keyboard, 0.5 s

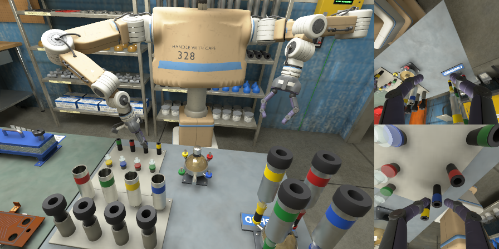R -175 551 709, 32 94 12, -35 0 94, 29, tips 0 -23 146, 0 23 146. L 325 357 622, -21 94 -28, 79 0 -61, 54, tips 0 36 146, 0 -35 147. Base. Camera 1357, 1 54 84, 100 -3 0

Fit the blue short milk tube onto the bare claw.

R> f2 x14 thumb 0 6 0 index 0 -6 0
